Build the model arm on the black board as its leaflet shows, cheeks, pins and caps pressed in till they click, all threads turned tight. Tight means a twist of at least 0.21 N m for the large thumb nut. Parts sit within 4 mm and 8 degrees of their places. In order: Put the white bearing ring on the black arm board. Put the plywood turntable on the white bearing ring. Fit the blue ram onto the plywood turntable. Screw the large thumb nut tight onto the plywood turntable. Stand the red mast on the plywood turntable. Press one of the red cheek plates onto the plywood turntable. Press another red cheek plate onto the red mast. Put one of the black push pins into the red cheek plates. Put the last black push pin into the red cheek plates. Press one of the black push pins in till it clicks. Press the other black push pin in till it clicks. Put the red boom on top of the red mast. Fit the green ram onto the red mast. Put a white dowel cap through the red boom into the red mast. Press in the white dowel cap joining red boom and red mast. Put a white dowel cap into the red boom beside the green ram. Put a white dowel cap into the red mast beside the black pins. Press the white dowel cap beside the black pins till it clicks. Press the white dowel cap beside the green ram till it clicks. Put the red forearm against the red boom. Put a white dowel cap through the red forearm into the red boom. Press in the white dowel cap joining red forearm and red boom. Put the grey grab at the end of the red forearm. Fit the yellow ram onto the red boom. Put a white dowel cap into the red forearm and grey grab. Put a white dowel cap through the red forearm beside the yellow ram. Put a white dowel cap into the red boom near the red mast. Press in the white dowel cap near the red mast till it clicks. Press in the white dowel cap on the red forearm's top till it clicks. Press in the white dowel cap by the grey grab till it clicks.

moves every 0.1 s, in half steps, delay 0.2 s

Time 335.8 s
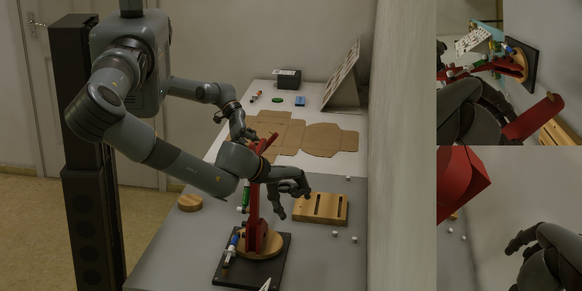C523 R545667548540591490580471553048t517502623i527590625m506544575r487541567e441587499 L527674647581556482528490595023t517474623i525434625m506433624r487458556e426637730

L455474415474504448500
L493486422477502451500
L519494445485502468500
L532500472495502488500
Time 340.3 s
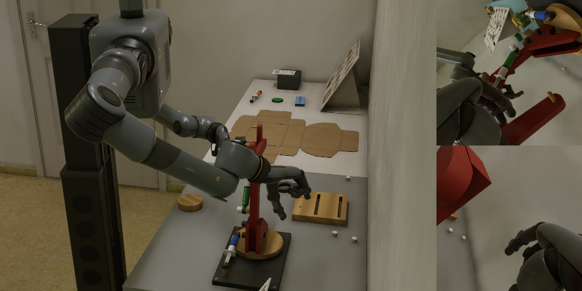C523 R545667548540591490580471553048t517502623i527590625m506544575r487541567e441587499 L525663618596500472528500596040t517482623i526425625m506425625r487459564e424646716

hold
R500500500498502499500 L482500505
L463500512
L454500515
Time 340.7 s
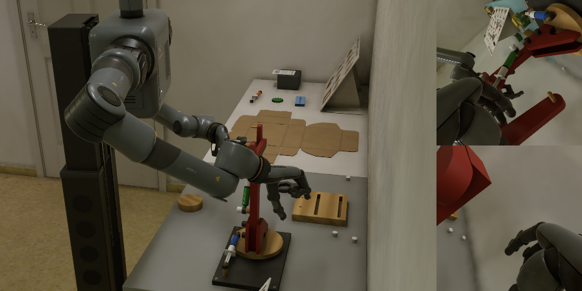C523 R545667548540591489580471553048t517502623i527590625m506544575r487541567e442587499 L523663618596500472528500596040t517482623i526425625m506425625r487460567e422645717

L454498513
L470500508
L489500503
L498500501
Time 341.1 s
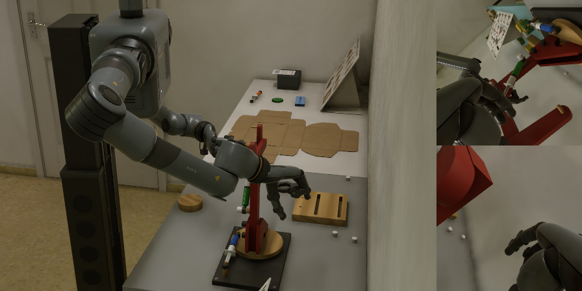C523 R545667548540591489580471552048t517502623i527590625m506544575r487541567e442587499 L514663621596500472528500596040t517482623i526425625m506425625r487460567e415640720

hold
hold
hold
Li500499500m500501500
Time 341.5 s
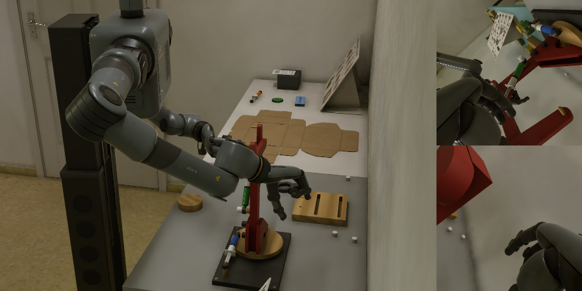C523 R545667548540591489580471552048t517502623i527590625m506544575r487541567e442587499 L514663621596500473527500596040t517482623i526425625m506425625r487460567e415639720

Lt500507502i501491502m500509497
Lt500518501i502480501m500525479
Lt500526499i502476499m500529460
Lt500524497i502479497m500520460
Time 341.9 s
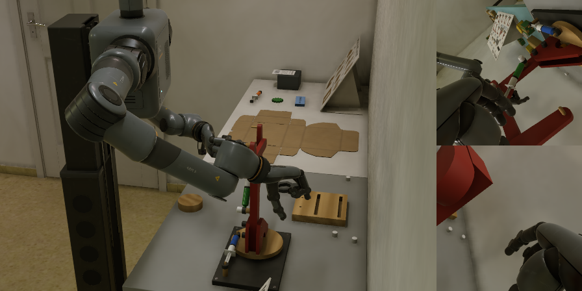C523 R545667548540591489580471552048t517502623i527590625m506544575r487541567e442587499 L514663621596500473527500596047t517489625i527415627m506437619r487460567e415639720

hold
Lm500501489
Lm500500495
Lm500500496
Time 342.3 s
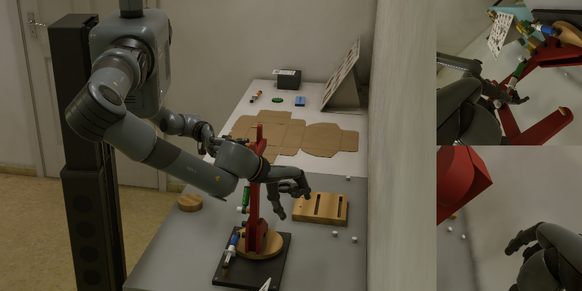C523 R545667548540591489580471552048t517502623i527590625m506544575r487541567e442587499 L514663621596500473527500596071t516513622i529394624m506456579r487460567e415639720

L493504508496500507500t500495502i499510502m500500498
L484508524488500517500t501489502i499512502
L487518548480500530500t500489502i498514501
L502534574471498539500t500490500i499510499e535452576
